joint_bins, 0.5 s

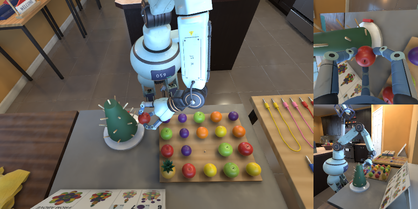R joints -2 40 113 -54 59 -8, 358 -162 872, -28 -70 -66, 45 51 -73, 46, tips 0 -30 146, 26 13 146, -29 16 146. Torso joints 278. Base. Camera 721 -166 1426, -60 10 -80, 25 97 -7

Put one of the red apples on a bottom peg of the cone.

130 133 126 124 125 131 55 128 128 128 128 128 128 128 128 128 128 128 128 128
